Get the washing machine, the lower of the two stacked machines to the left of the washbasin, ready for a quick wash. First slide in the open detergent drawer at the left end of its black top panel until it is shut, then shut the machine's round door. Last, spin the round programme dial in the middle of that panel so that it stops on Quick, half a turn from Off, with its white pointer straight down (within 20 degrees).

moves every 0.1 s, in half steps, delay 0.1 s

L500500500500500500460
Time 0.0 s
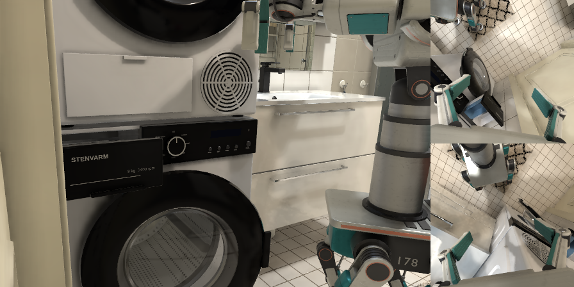C512 R555485529500600500477500403144e577427610 L518491412500600500477500403144e543455487

L494506494504502505460
L486518486508506510460
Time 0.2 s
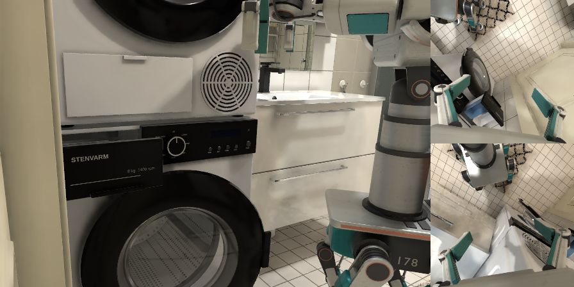C512 R555485529500600500477500403144e577427610 L518491412500600500477500403144e543455487

L473534475516510520460
L463548469521516526460
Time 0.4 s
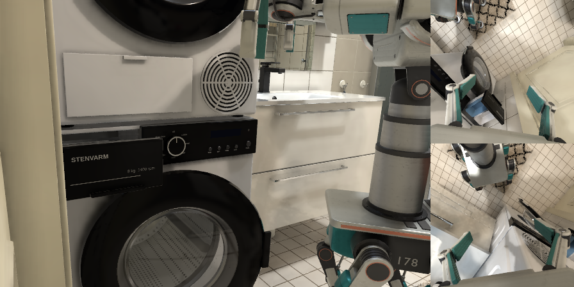C512 R555485529500600500477500403144e577427610 L516494410495600504474503404103e542455484

L457556464525518531460
L451562465527518532460
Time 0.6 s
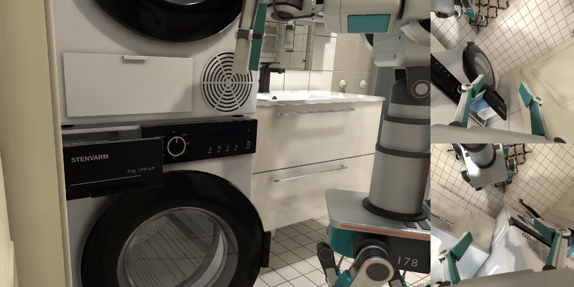C512 R555485529500600500477500403144e577427610 L512498407487598512468507405064e540455479

L447566467526518534460e482498426
L444570472526518534460e485502425
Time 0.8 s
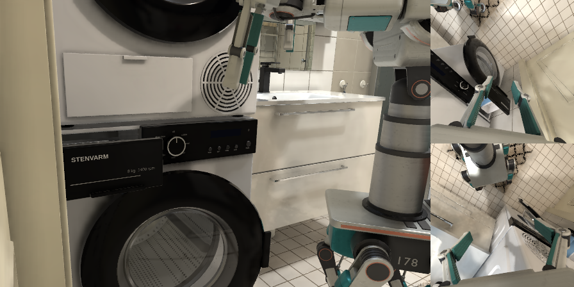C512 R555485529500600500477500403144e577427610 L508504404479595521462512408033e538456472

L441574477525518535466e488514425
L437578482526518534500
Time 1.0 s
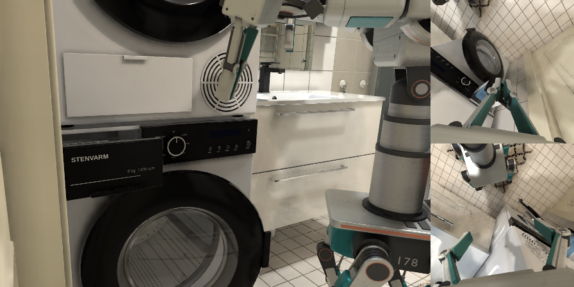C512 R555485529500600500477500403144e577427610 L504509403473592528457514411002e538455469

L435584490526518534500
L430588497526518534500
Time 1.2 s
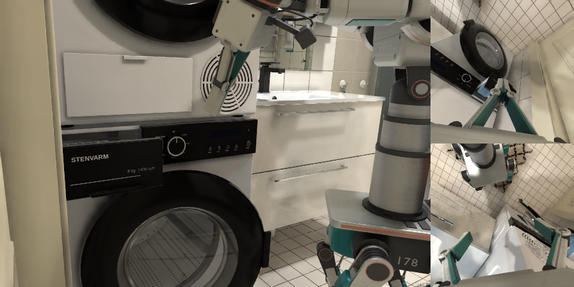C512 R555485529500600500477500403144e577427610 L497517401464585539449517416000e537459458

L427592509525518535500
L425596520525518535500
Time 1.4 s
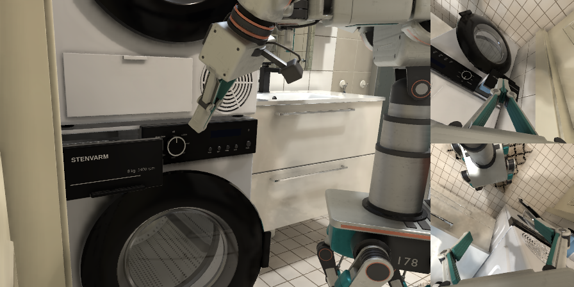C512 R555485529500600500477500403144e577427610 L491525401459578547443518420000e537465452

L420596534526516534500
L420594545525516531500
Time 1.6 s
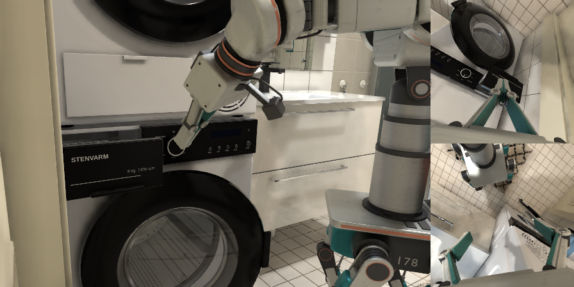C512 R555485529500600500477500403144e577427610 L486532403455572554438518424000e537469449

L419586561523514530500
L420578574522512529500
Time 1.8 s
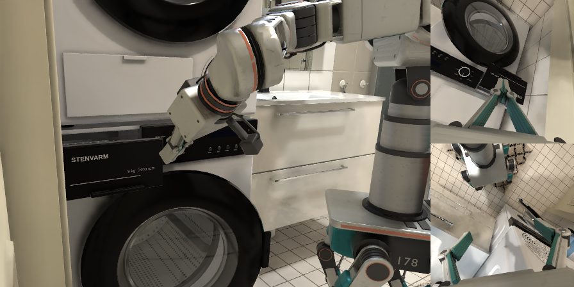C512 R555485529500600500477500403144e577427610 L479540406453563561432518429000e539477444

L422562585518510527500
L428546591516508523500
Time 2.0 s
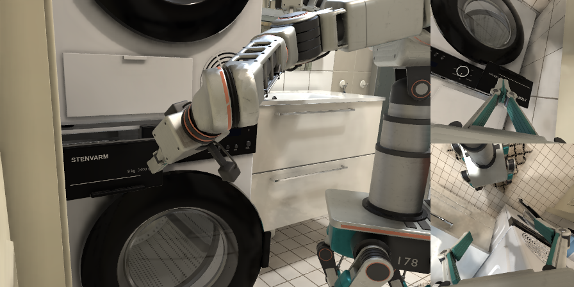C512 R555485529500600500477500403144e577427610 L470547415450553569427517434000e542485439

L435528591511504517500
L444516588506496509500
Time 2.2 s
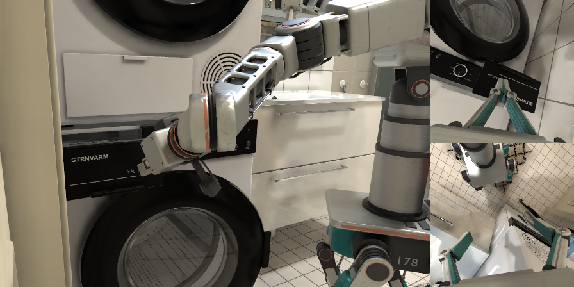C512 R555485529500600500477500403144e577427610 L465550420449548572425515436000e542486438

L450506587501490503500
L452502583500486500500
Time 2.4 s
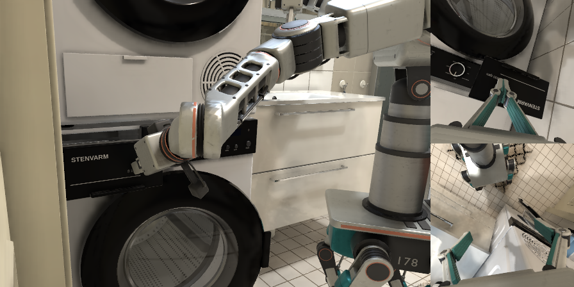C512 R555485529500600500477500403144e577427610 L460551429446545571426515435000e542486443

L454500584498486499500
L454500584499486497500
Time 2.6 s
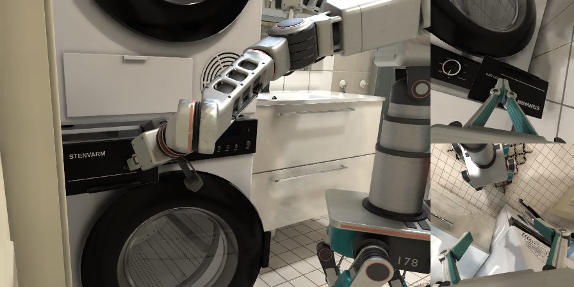C512 R555485529500600500477500403144e577427610 L455551436443546569429515432000e541484450

L454500584499488497500
L454500584499488497500
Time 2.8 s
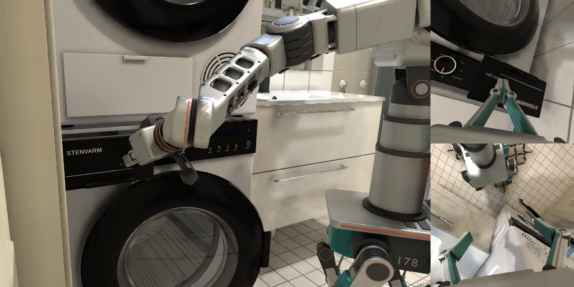C512 R555485529500600500477500403144e577427610 L451551443441546566432515429000e540483456

L455500583498488499500
L456500581498486499500
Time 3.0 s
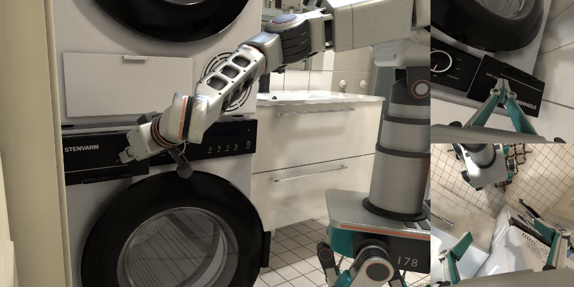C512 R555485529500600500477500403144e577427610 L447551449439547564434515426000e540481461

L461498570500488500500
L470498557500492500500
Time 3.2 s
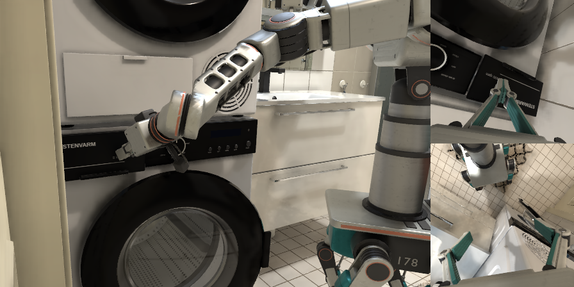C512 R555485529500600500477500403144e577427610 L444551456436547561438515423000e540479465

L480500537500496500500
hold
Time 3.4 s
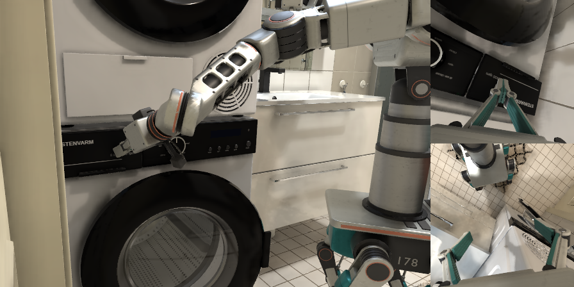C512 R555485529500600500477500403144e577427610 L442551459435547560439515422000e540479468

hold
hold
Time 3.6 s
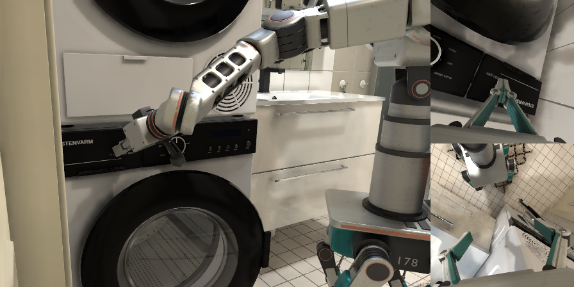C512 R556485529500600500477500403144e577427610 L442551459435547560439515422000e540479468

L501502506501500498500
L518506495503500492500
L541512482508498484500
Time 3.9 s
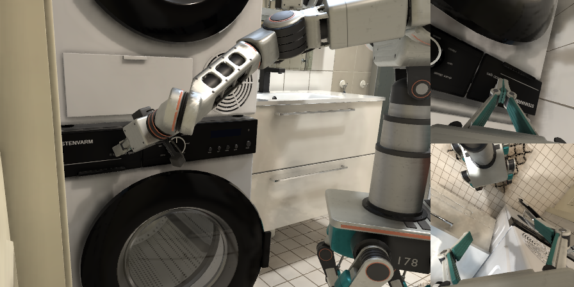C512 R555485529500600500477500403144e577427610 L442551459435547560439515422000e540479468

L573526469514498476500
L597538461517496471500
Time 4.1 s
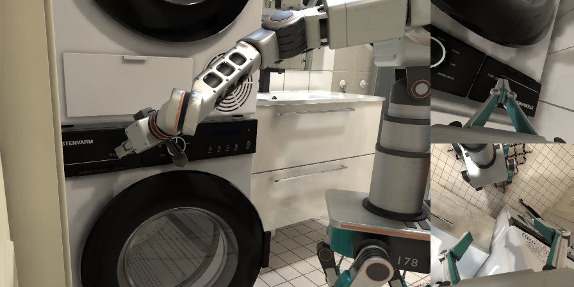C512 R555485529500600500477500403144e577427610 L446552458437549561441520422000e540479469

L611550466518496466500
L615556475519496464500
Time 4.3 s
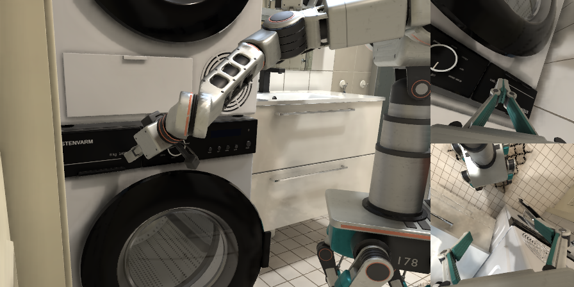C512 R555485529500600500477500403144e577427610 L454556455441551562444530422000e541480470

L616560483520498463500
L618564489520498463500
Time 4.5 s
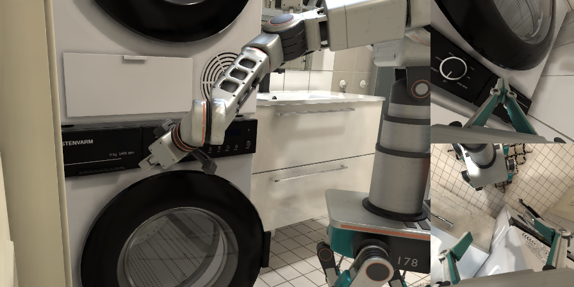C512 R555485529500600500477500403144e577427610 L464560453445553564449539423000e541482470

L617566493520498463500
L616568498520498463500
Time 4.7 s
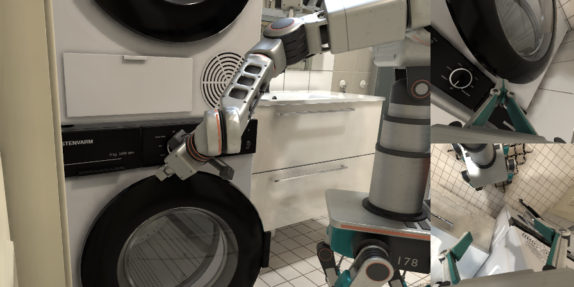C512 R555485529500600500477500403144e577427610 L472564452449555566453547425000e542483470

L615568504520498463500
L614568508520498463500
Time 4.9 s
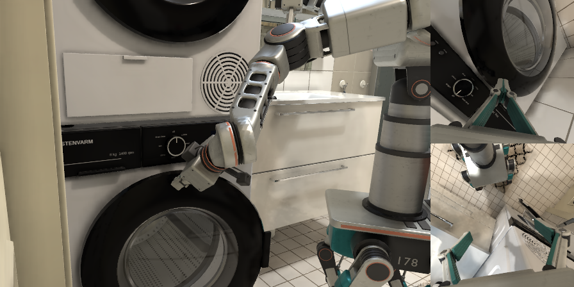C512 R555485529500600500477500403144e577427610 L482570452454556569460556428000e543486470

L612568519520498463500
L609568527520496463500
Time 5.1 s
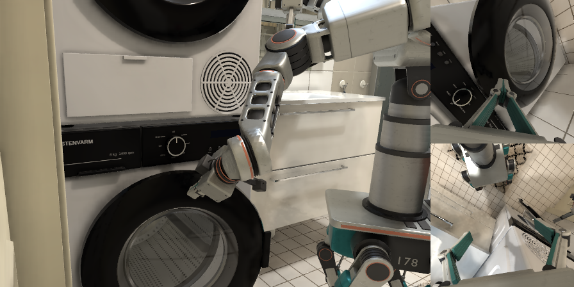C512 R555485529500600500477500403144e577427610 L494577453460556572469566432000e545492469

L597564542520496466500
L580556553518498469500
